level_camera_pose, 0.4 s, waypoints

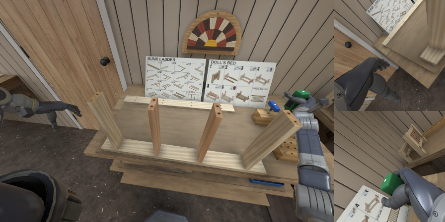R 669 378 530, -6 0 100, 100 0 6, 48, tips 15 15 124, 21 79 126, 4 76 126, -13 80 122, -28 96 107. L -467 432 378, 0 100 -2, -47 -1 -88, 94, tips 15 8 124, 21 -101 125, 4 -101 126, -12 -102 121, -28 -101 104. Base. Head 10 44. Camera 1400, 0 69 72, 100 0 0
R667594382494500600600500506048t500500500i500500500m500500500r500500500l500500500 L383608345500600498453499412094t500500500i500500500m500500500r500500500l500500500 B500500500 E500500

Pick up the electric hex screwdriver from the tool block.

R667594382494500600600500506036t500504500i500492500m500492500r500491500 L383608344500600498452499412094t500501500m500499500r500499500
